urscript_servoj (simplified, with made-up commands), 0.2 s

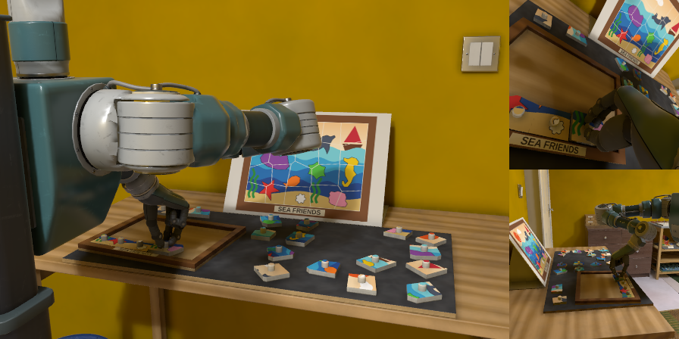R joints 84 21 -105 135 48 -109 133, 366 0 45, -1 0 -100, 94 -34 -1, 5, tips 16 37 124, 24 57 125, 6 57 125, -10 43 56, -22 42 51. Torso joints 608. Base. Camera -539 -505 432, 92 31 -23, 31 -95 -2
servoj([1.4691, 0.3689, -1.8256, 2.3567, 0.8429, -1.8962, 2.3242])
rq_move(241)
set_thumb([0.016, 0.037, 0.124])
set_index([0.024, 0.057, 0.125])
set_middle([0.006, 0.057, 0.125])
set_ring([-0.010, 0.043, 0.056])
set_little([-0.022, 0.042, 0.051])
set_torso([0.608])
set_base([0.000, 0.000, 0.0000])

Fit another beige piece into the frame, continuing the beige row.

servoj([1.4898, 0.3565, -1.8635, 2.3548, 0.8460, -1.8719, 2.3545])
rq_move(255)
set_thumb([0.016, 0.048, 0.121])
set_index([0.023, 0.050, 0.124])
set_middle([0.006, 0.052, 0.123])
set_ring([-0.011, 0.043, 0.056])
